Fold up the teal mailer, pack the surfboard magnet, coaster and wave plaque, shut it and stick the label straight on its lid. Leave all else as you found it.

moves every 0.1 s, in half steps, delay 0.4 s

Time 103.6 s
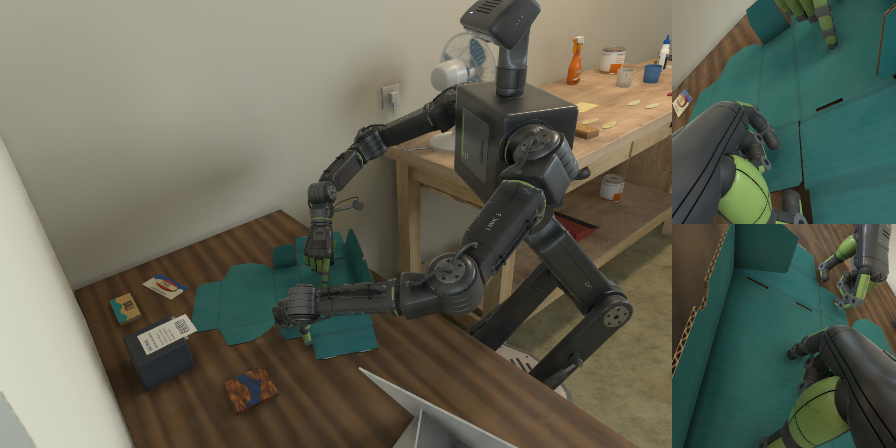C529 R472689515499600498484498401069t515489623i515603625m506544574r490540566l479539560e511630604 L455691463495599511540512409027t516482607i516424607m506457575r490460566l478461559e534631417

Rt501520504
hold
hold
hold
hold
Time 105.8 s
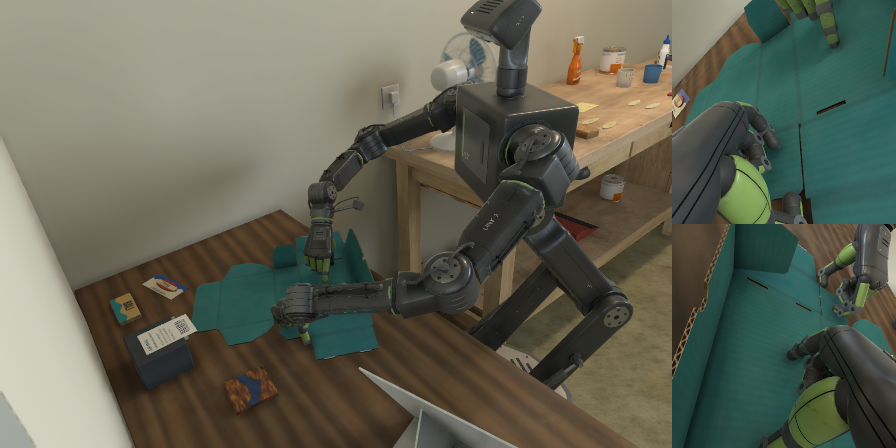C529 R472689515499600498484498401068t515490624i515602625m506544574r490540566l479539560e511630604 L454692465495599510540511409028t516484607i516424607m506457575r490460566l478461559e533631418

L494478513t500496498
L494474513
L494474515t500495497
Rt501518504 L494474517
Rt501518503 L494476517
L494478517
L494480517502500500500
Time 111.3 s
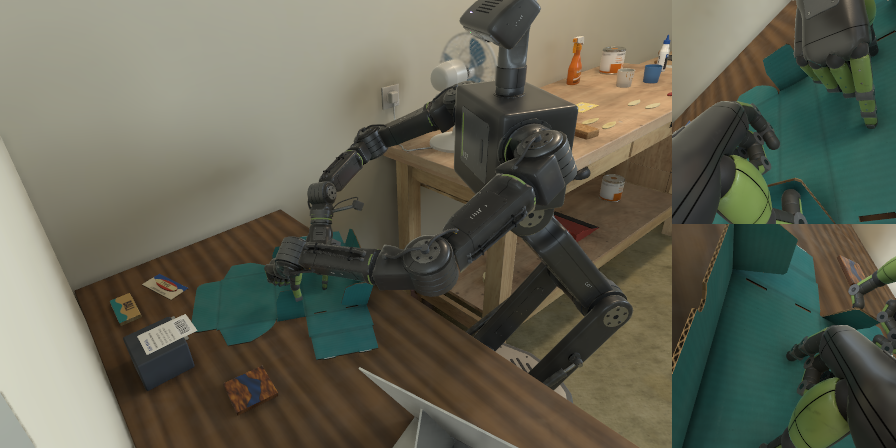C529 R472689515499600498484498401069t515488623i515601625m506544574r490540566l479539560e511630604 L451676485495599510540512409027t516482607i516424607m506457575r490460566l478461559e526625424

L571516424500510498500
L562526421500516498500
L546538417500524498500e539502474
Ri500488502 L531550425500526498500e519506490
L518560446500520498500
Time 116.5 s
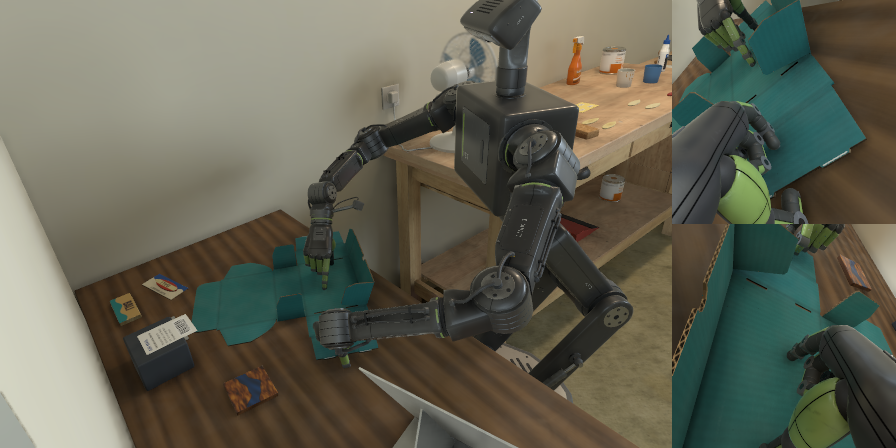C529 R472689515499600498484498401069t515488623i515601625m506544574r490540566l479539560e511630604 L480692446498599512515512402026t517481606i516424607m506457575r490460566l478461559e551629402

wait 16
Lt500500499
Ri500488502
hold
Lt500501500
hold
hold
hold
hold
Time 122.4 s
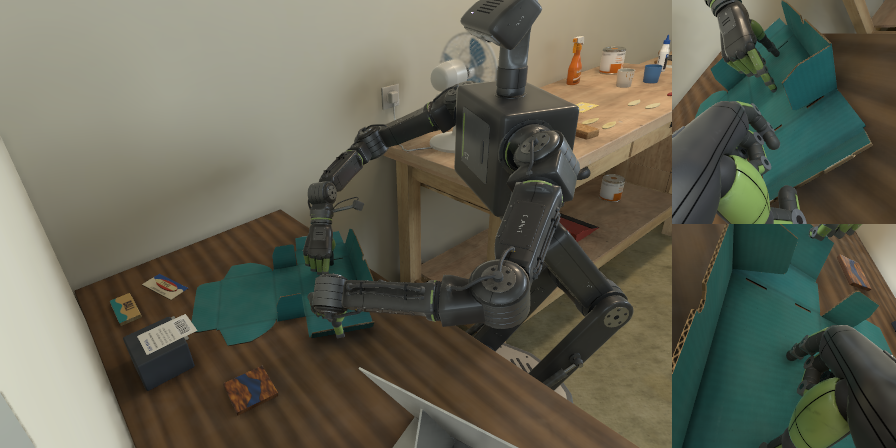C529 R472689515499600498484498401068t515489623i515601625m506544574r490540566l479539560e511630604 L478679454498599511515512402024t515479605i516424607m506457575r490460566l478461559e549625401

L498490500508502501500t500499500
L500508484510500501500t501500500
Ri500490502 L502536464512500501500
L502558464510500501500
Ri500491502 L503564478506500501500
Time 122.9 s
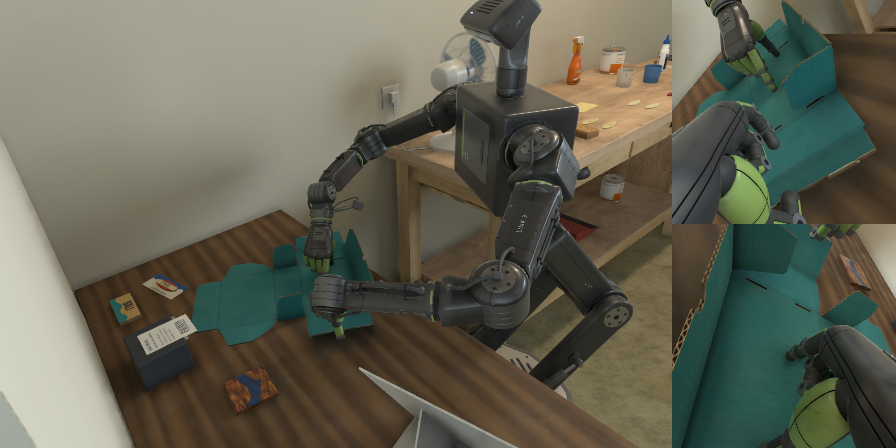C529 R472689515499600498484498401068t515489623i516600625m506544574r490540566l479539560e511630604 L478678454498599513514513402027t515482607i516424607m506457575r490460566l478461559e549625401

L498546502504500500500
L493518523
Rt500505500 L492488531498500500500
L494464532496500500500e493480493
Ri500491501 L492438531494500499500
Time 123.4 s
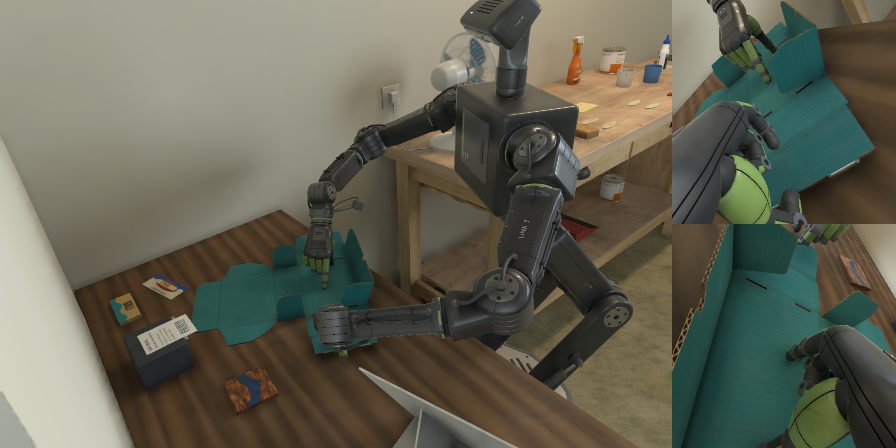C529 R472689515499600498484498401068t515489623i516601625m506544574r490540566l479539560e511630604 L479690448497598522514522403027t516482606i516424607m506457575r490460566l478461559e551632403

Rt500506501 L492422537492500497500
Ri500491502 L488420549492500497500
L487424561492500499500
Ri500489503 L485432575492500499500
Ri500488502 L484444585494500497500e455476525
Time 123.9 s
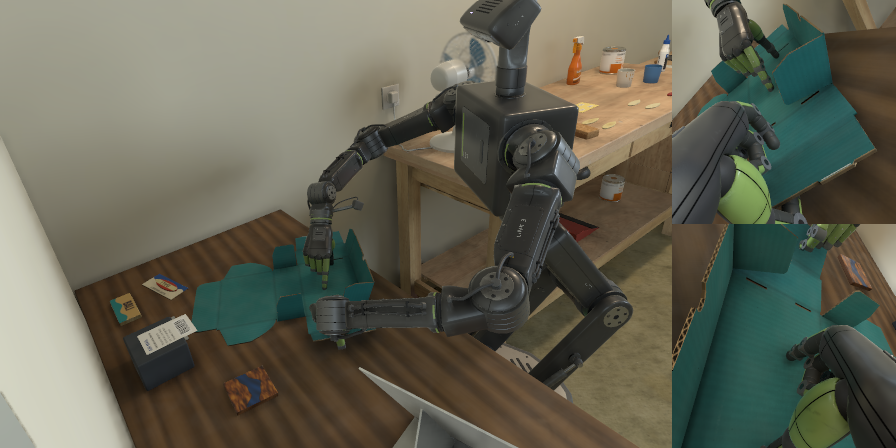C529 R472689515499600498484498401068t515489622i516601625m506544574r490540566l479539560e511630604 L478683455497598520514520403027t516482607i516424607m506457575r490460566l478461559e550628402

L483460593496500498500
L483472597
L486486589506500501500
L488496571514500502500
Rt500506501 L489516557518500502500
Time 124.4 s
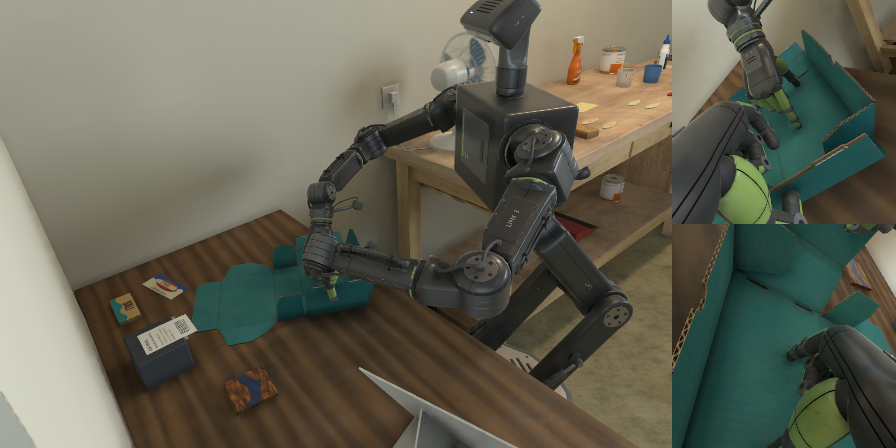C529 R472689515499600498484498401068t515489622i515601625m506544574r490540566l479539560e511630604 L475664472498599512514512402027t516482607i516424607m506457575r490460566l478461559e541621405

L490536549518500504500
L492534533514498502500
hold
L498506502502500500500
hold
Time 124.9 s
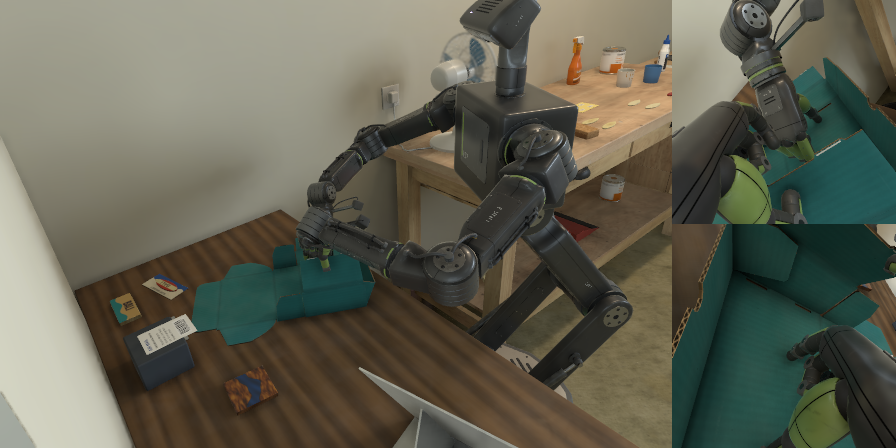C529 R472689515499600498484498401069t515489622i515601625m506544574r490540566l479539560e511630604 L472661494498598519514519403027t516482606i516424607m506457575r490460566l478461559e532624415

hold
hold
hold
hold
L499460476496500500500t501496500i500505500e500470480
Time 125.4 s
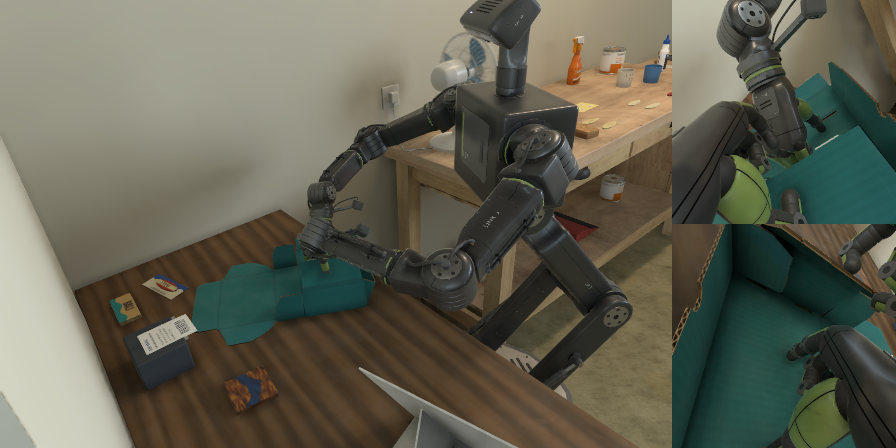C529 R472689515499600498484498401069t515489622i515601625m506544574r490540566l479539560e511630604 L472665499496597525514525404026t516482606i516424607m506457575r490460566l478461559e533628417

L497424453490500501500e497446470
L470448446475498509500t500497500i500502500e488446484
L439502449462494516500t500498499i500501499m500500499r500500499l500500499e477462509
L421540453455494521500t500497499i500503499m500500497r500500498l501500498e469474527
L415558454455494523500r500500497e468480533
L422556463459494521500t500497500i500503500m500500497e472490535
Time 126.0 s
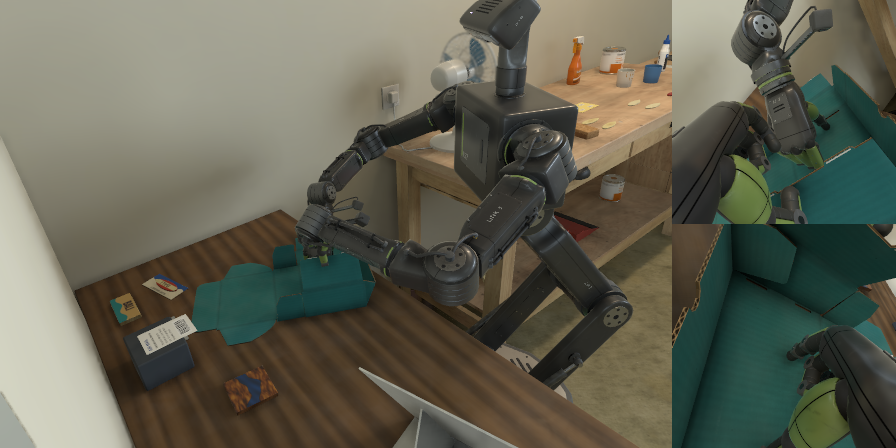C529 R472689515499600498484498401069t515489622i515601625m506544574r490540566l479539560e511630604 L470655490493599515514516402021t517478606i517428607m506457575r490460566l478461559e532620413

L433548468464494518500t500501501i500499501m500500502r500500502l500500502
L450536476474496515500r500500502l500500502
L468524484483498510500
L485512490491500505500
L494504497
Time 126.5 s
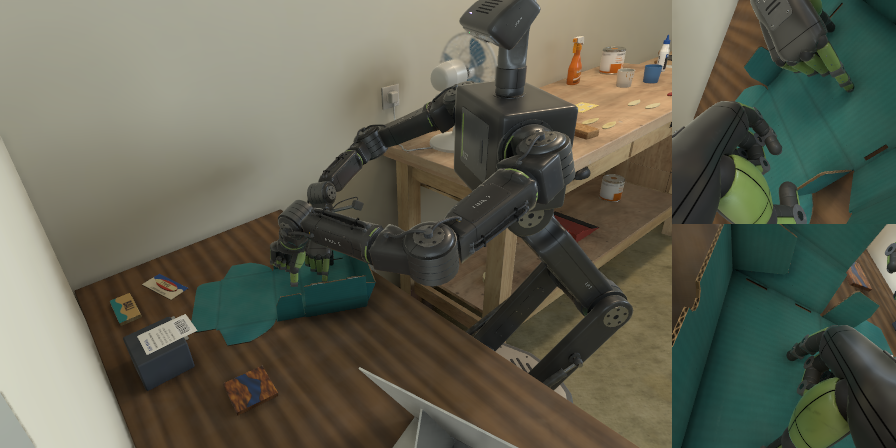C529 R472689515499600498484498401069t515489622i515601625m506544574r490540566l479539560e511630604 L451666479477595480520485403016t517475605i517431607m506456571r490460564l479461558e525616420

L498502500500500502500
hold
hold
hold
hold
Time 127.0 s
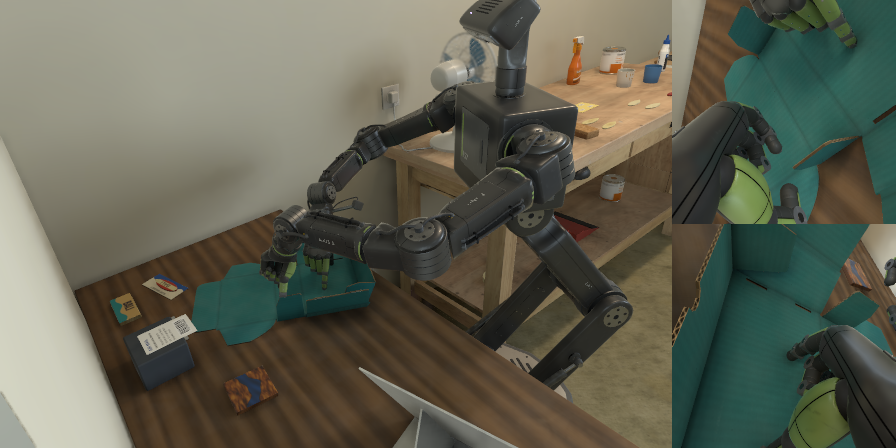C529 R472689515499600498484498401069t515489622i515601625m506544574r490540566l479539560e511630604 L445670475471591469523475406019t517477606i517429607m506456574r490460566l479461559e522616424

hold
L500502498
hold
hold
hold
hold
hold
hold
hold
Rt501506501
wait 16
L498502500t500499500i500501500
L498512500t500495500i500505500
L498524498
L500530498t500498500i500502500
L500530500500498500500t501492497i501507497m500500498r500500498l500500498
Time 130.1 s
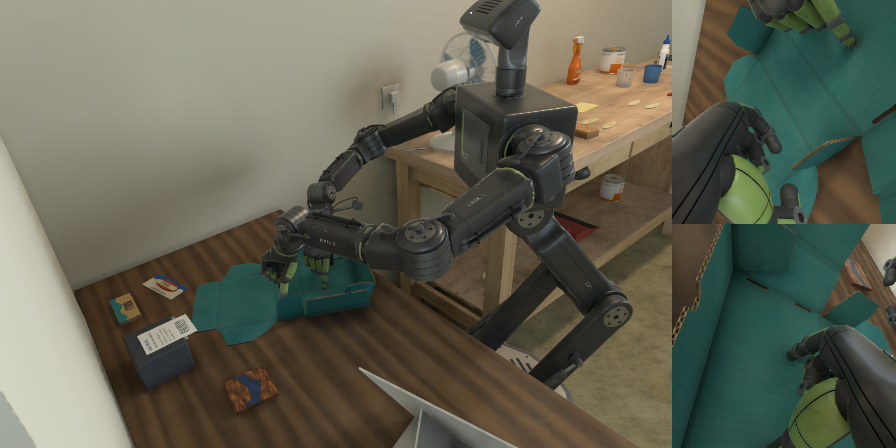C529 R472689515499600498484498401069t515489622i515601625m506544574r490540566l479539560e511630604 L445670475471591469523475406019t517477606i517429607m506456574r490460566l479461559e523616424

L498530500t500500499i500503499m499500500r499500500l501500500
L498526498t501494498i502509497m500500498r500500498l500500499
L498516498t500503502i499497502m500500501r500500501l500500501
Li499496502
Lm500500502
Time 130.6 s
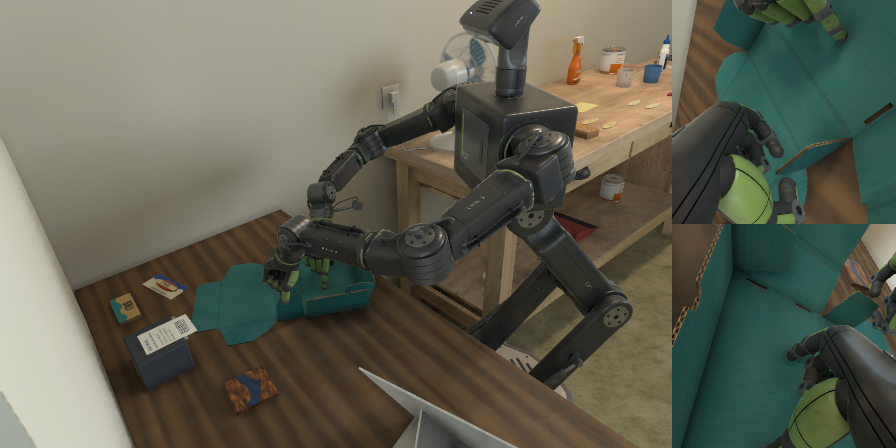C529 R472689515499600498484498401069t515489622i515601625m506544574r490540566l479539560e511630604 L445677475471591469524475406008t517470605i518436606m506457573r490460565l479461558e523619425

hold
hold
hold
hold
Lt500496500i500504500
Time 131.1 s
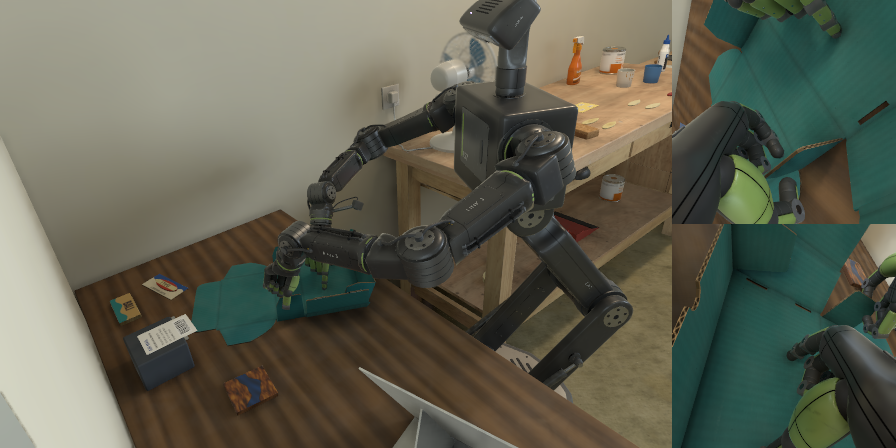C529 R472689515499600498484498401069t515489622i515601625m506544574r490540566l479539560e511630604 L445680475471591469524475406011t517472607i517434608m506457574r490460566l479461559e523620425

Lt500495500i500505500
Li500505500
Li501505500
Lt500499500i500505500
Lt500499500i500505500
Lt500498500i500505500
Lt500497500i501506500
Lt500496500i501505499
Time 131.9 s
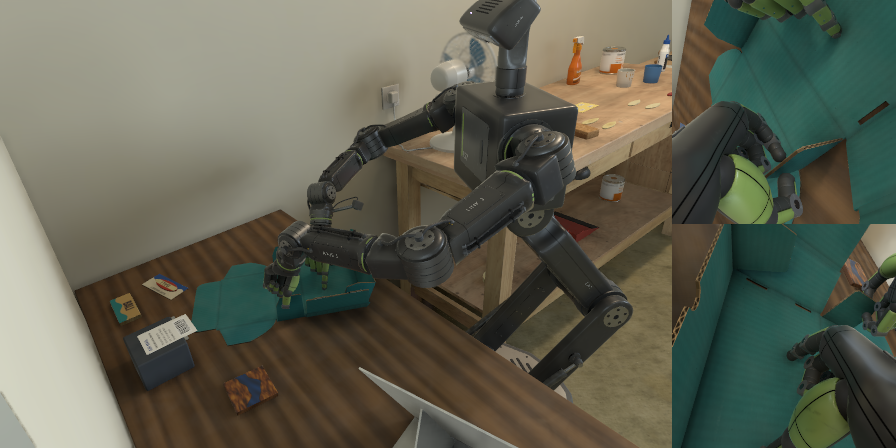C529 R472689515499600498484498401069t515489622i515601625m506544574r490540566l479539560e511630604 L445680475471591469524475406003t517467607i518441608m506457574r490460566l479461559e523620425

hold
Lt500499498i500503498
Rt501506502 Lt501493495i501509494m500500498r500500498l500500498
Lt502487491i503514490m500500497r500500497l501500497
Lt503484490i504516488m500500497
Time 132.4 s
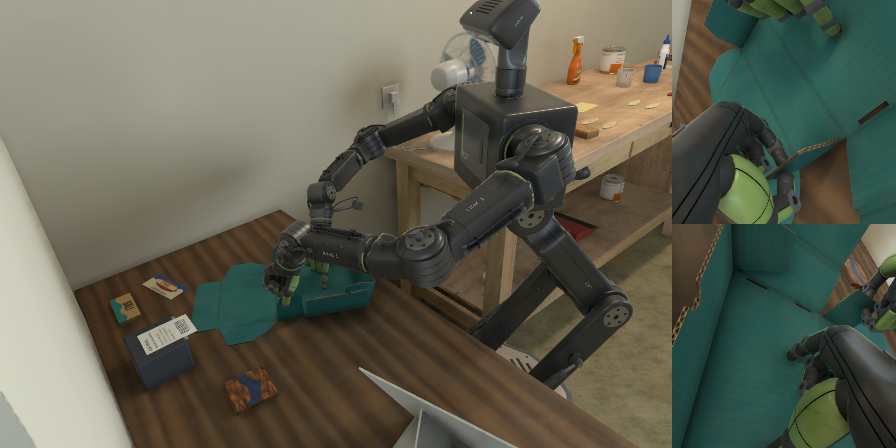C529 R472689515499600498484498401069t515489622i515601625m506544574r490540566l479539560e511630604 L445680475471591469524475406000t517464607i519446609m506457574r490460566l479461559e523620425

Rt501506501 Li504516489m500500497r500500497l501499497
Rt501505501 Lt502484491m500500497r500500497
Lm500500497l500500498
Rt502505501 Lm500500497r500500497l500500498
hold
Lm500500497r500499497l500499498
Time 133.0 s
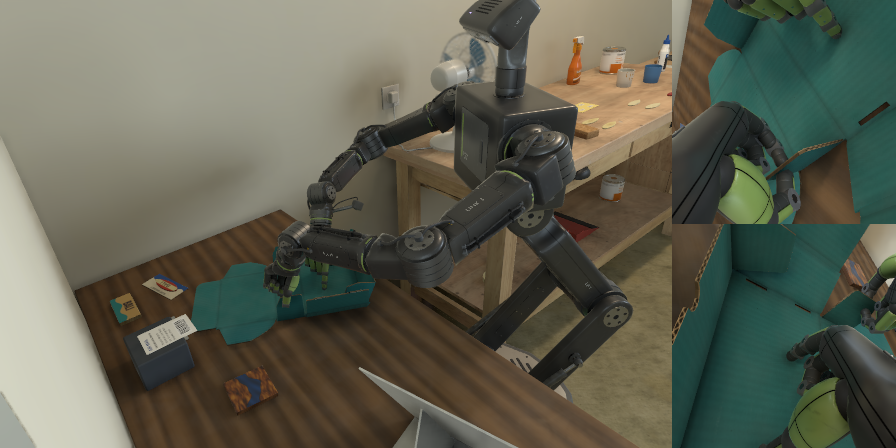C529 R472689515499600498484498401069t516488623i515601625m506544574r490540566l479539560e511630604 L445680475471591469523476406000t518464606i519447608m506457571r490460563l479461556e523620425

hold
Lm500500497l500499498
Lm500499498r500499499
hold
hold
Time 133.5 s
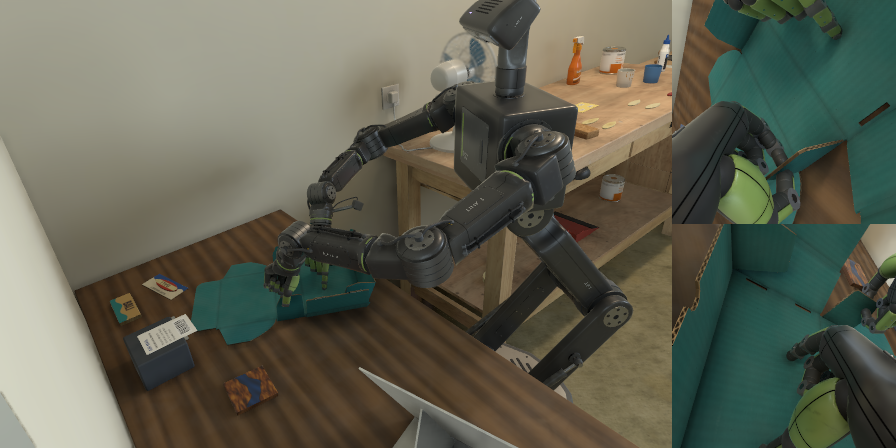C529 R472689515499600498484498401068t516489623i515601625m506544574r490540566l479539560e511630604 L445680475471591470523476406000t518463606i519447608m506457566r490460558l479460553e523620425

Lm500499499r499499499l500499500
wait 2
L506496499
Rt502505501 L514490500498500502500
L524488501498500504500
L532488502499498506500
L540492503499498506500
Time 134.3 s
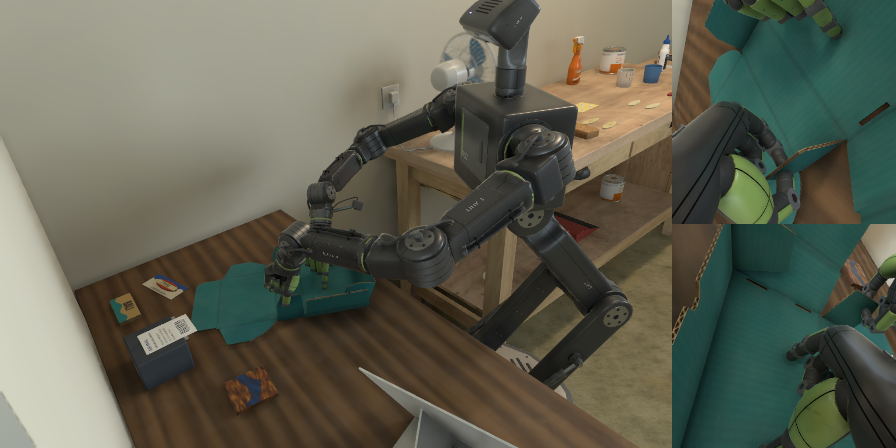C529 R472689515499600498484498401068t516489623i515601625m506544574r490540566l479539560e511630604 L445680475471591470523476406000t518463606i519447608m506455563r490458556l478458551e523620425

L548498506497500506500e522496468
L550506506497500506500e522496470
L550510504498498504500
Rt502505501 L552518504498498504500
L550526504498500504500
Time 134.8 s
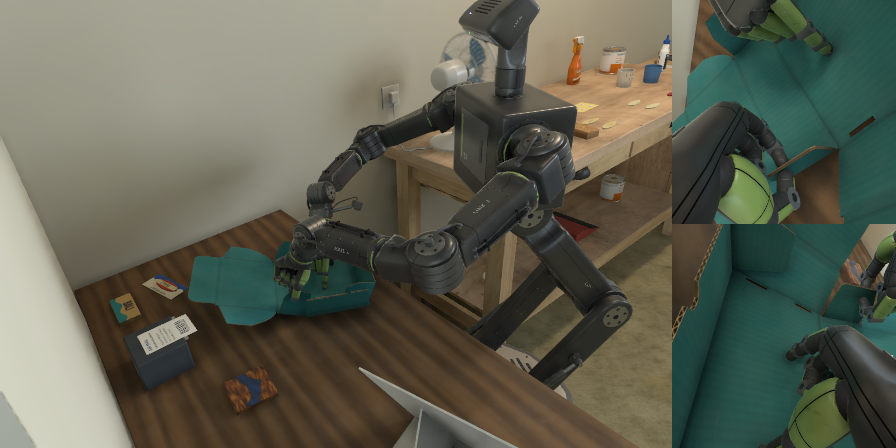C529 R471689515499600498485498401068t516489623i516601625m506544574r490540566l479539560e511630604 L452676476466589469525477406000t518463607i519447608m506455563r490458556l478458551e527620419

L542530501498500504500
L536532500498498504500
L528534499498498504500
L522532499t502484489i503515492r500499500
L512524497498500500500
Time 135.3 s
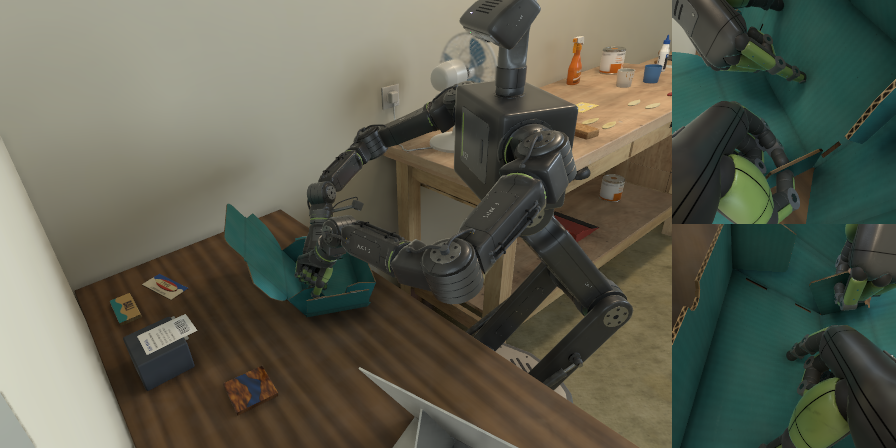C529 R472689515499600498485498401068t516489623i515601625m506544574r490540566l479539560e511630604 L464678478459585468526477406000t518463607i519448606m506455563r490458556l478458551e534621412

hold
hold
hold
hold
Lt502482488i503513493
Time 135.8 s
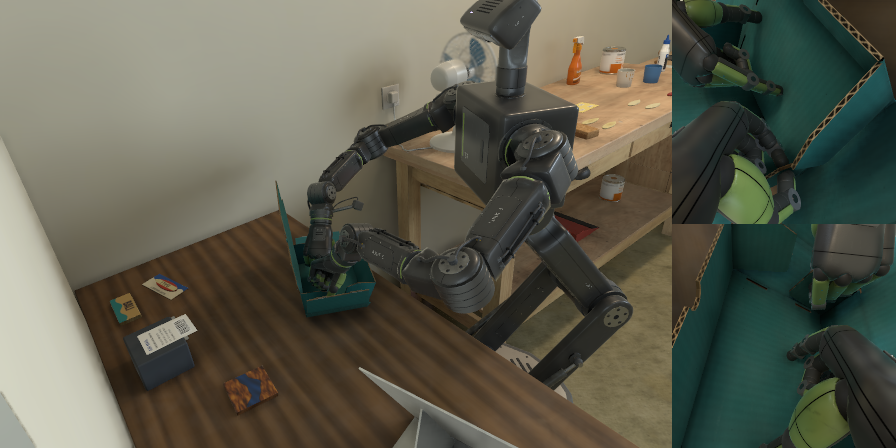C529 R472689515499600498485498401068t516489623i515601625m506544574r490540566l479539560e511630604 L469682479456584467527478406000t518464607i519449606m506455563r490457556l478458551e536624411

hold
Ri500488503
hold
hold
Rt503504500
hold
hold
Rt503505501
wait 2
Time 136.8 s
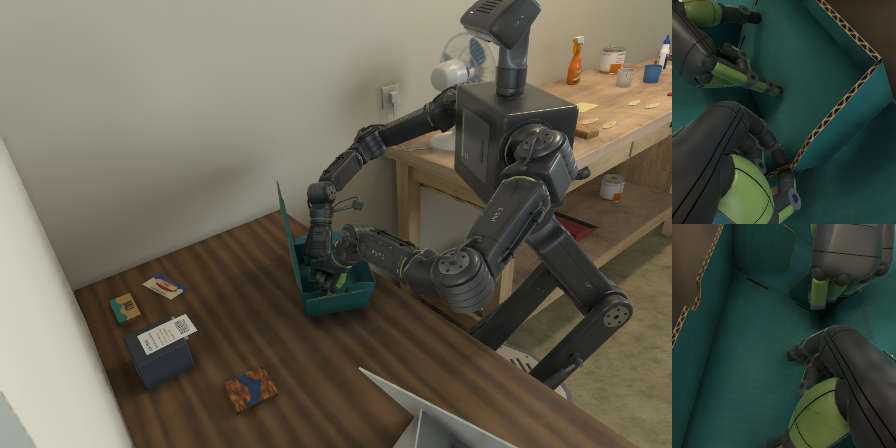C529 R472689515499600499485498401068t515490623i515601625m506544574r490540566l479539560e511630604 L469682479456584467527478406000t518464607i519449606m506455563r490457556l478458551e536624411

hold
Lt501482487i502512494
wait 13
Lt502482486i502512495
hold
hold
hold
hold
hold
hold
R505494509
R507446511506504497500
R501404510496514496500t500500501 Li502511496
R505392513487524490500t498497501i500508498
R508414521479532488500t497496500i500513497
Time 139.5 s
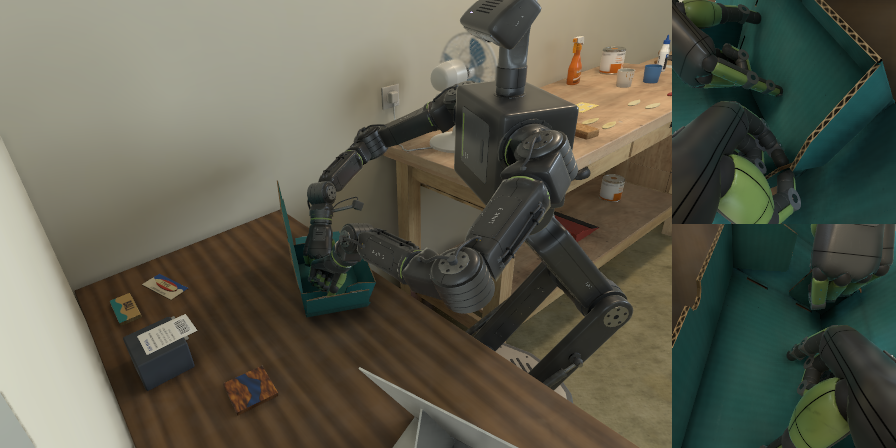C529 R472689515499600499485499401067t516491623i515602625m506544574r490540566l479539560e511630604 L469682479456584468527478406000t518464606i519449606m506455563r490457556l478458551e536624411

R507438525474540485500i500512497
R507460529472544483500e536494554 Lt501483487i502513493
R507476527472544483500
R507486527472544483500i500501500
R509494527472544483500
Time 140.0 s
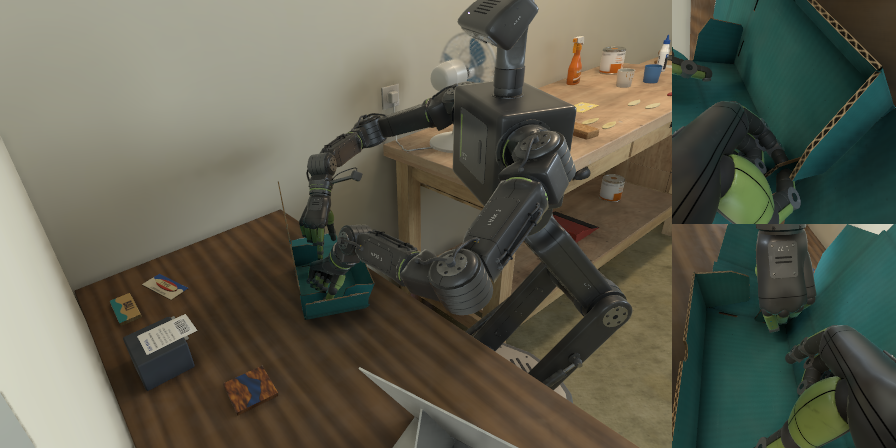C529 R473666520507599485461489409067t515490624i515602625m506544574r490540566l479539560e515623615 L468683479457584467527478406000t518463606i519448608m506455563r490457556l478458551e537624410

R509500527472544483500
R509504525472544485500
R509506525472544485500
R509508525470544482500
R509510525470544482500
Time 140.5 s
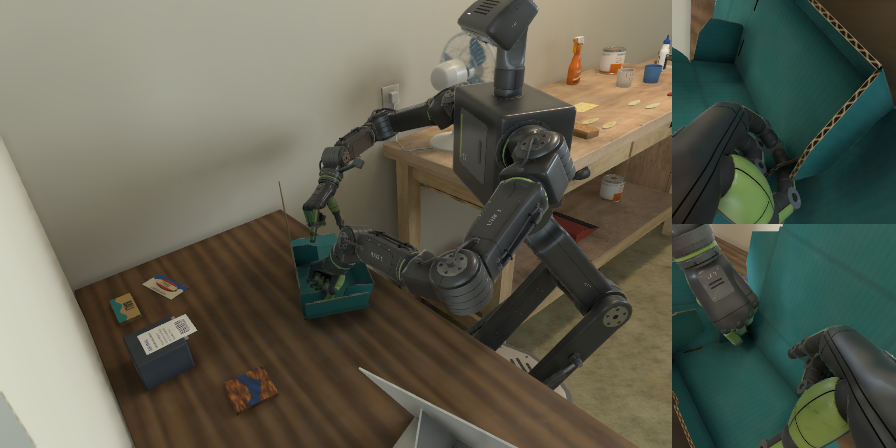C529 R475662526511590459428479433069t515490623i515604624m506544574r490540566l479539560e524624626 L468683478457584467527478406000t518463606i520448608m506455563r490457556l478458551e537624410

R509510523472542483500
R510508521476538485500
R508506517479534488500
R507506511485526490500
R505504507489518495500
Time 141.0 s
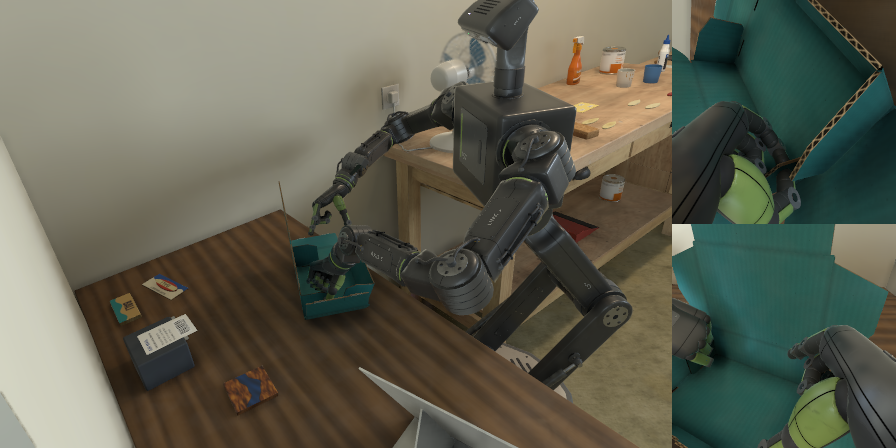C529 R476664532502574433406479474069t515490623i515604624m506544574r490540566l479539560e539630634 L468683479457584467527478406000t518463606i520448608m506455563r490457556l478458551e537624410

R504500502494508497500
hold
R500498500500500500500
hold
hold
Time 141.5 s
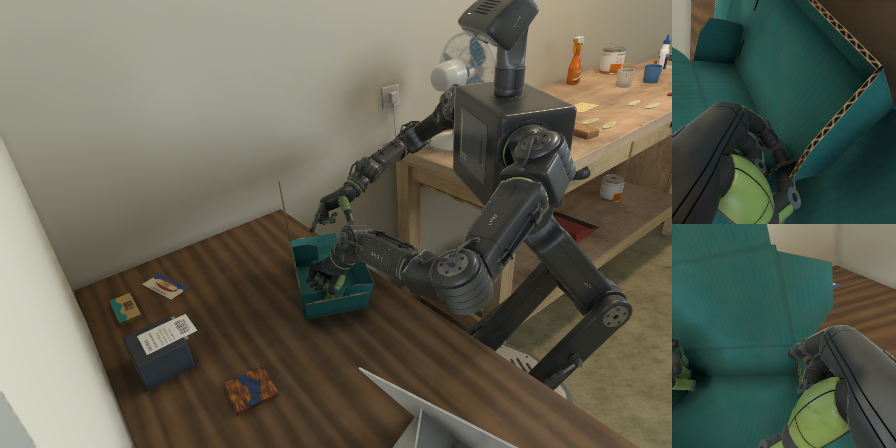C529 R477665535491563423401486500069t515490623i515604624m506544574r490540566l479539560e551640634 L468683479457584467527478406000t518463606i520448608m506455563r490457556l478458551e537624410

Rt500497499i501505498m500501504r500500501
Rt499488495i503514493m499510521r499502514l500499505
Rt499481490i504521488m498544540r496524541l499506529
Rt501478485i505520486m498577530r494564545l494540544
Rt500485488i504516487m499575510r497581525l488578525
Rt500493493i502508491m500547493r500562500l490575498
Rt500498496r503529491l496543482
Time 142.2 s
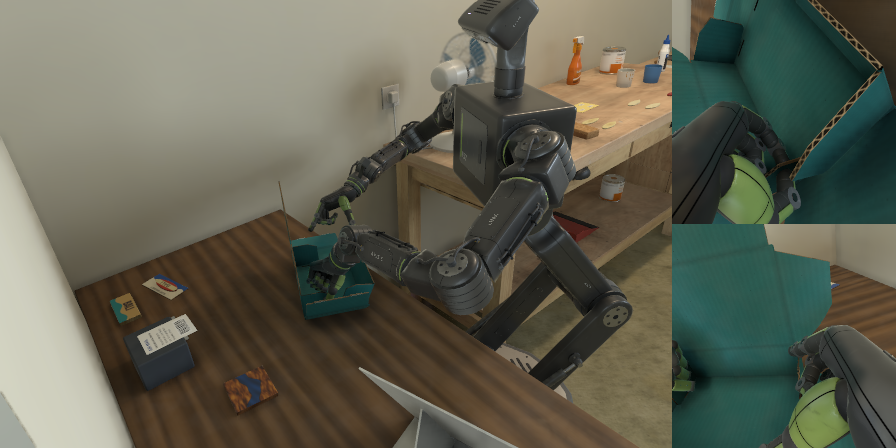C529 R477665536491563423401487501081t515483621i517610622m505548589r490540575l479538563e551640634 L468683479457584467527478406000t518463606i520448608m506455563r490457556l478458551e537624410

Rt500499498r502514492l502514487
R502500498
R499510492
R496518485l499504495
R496516485l499504495
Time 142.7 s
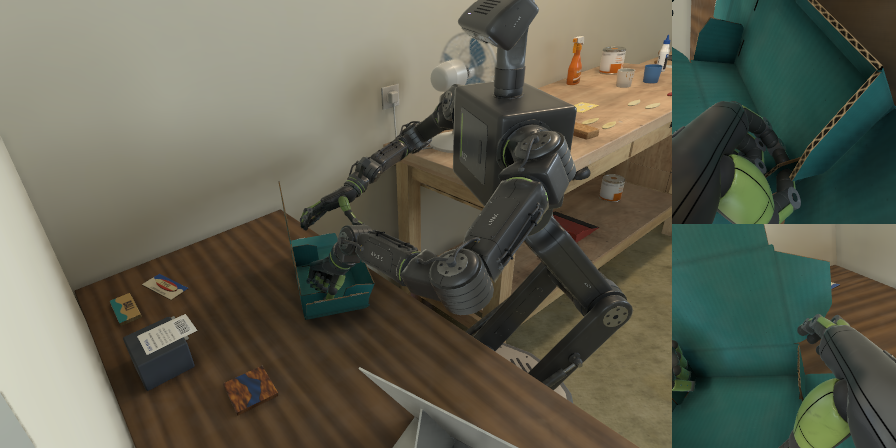C529 R477665536491563423401486501096t515464606i521630607m504630609r487624608l469618592e551640634 L468683479457584467527478406000t518463606i520448608m506455563r490457556l478458551e537624410

R497510490
R499504494
hold
hold
hold
